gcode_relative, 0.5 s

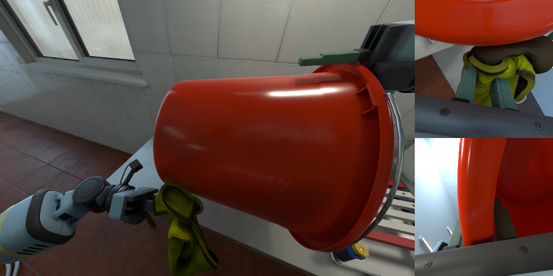R 438 -169 548, 29 95 -12, -2 -12 -99, 24. L 320 73 289, -16 -99 4, -61 13 78, 19. Base. Head 0 40. Camera 179 0 615, 77 0 -64, 0 -100 0

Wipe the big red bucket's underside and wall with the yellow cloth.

T1 G91 G1 X0.0 Y0.0 Z0.0 A0.0 B0.0 C0.0 S0.0
T2 G91 G1 X3.7 Y10.7 Z-2.3 A-0.1 B-1.1 C0.1 S10.9
